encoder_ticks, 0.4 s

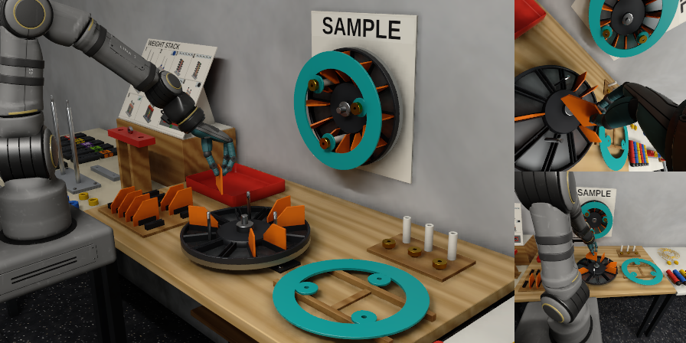R joints -58 3 -67 130 -47 22 54, 439 -107 993, -8 -17 -98, 90 -43 0, 1, tips 13 33 105, 17 46 106, 4 46 105. Torso joints 576. Base. Camera -351 -1185 1430, 61 73 -31, 76 -65 -4
1387,2084,1287,3523,1514,2301,2659,1,13,33,105,17,46,106,4,46,105,576,0,0,2048

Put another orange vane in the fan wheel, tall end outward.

1407,2033,1239,3554,1389,2414,2891,0,14,39,102,17,42,104,4,44,104,576,0,0,2048
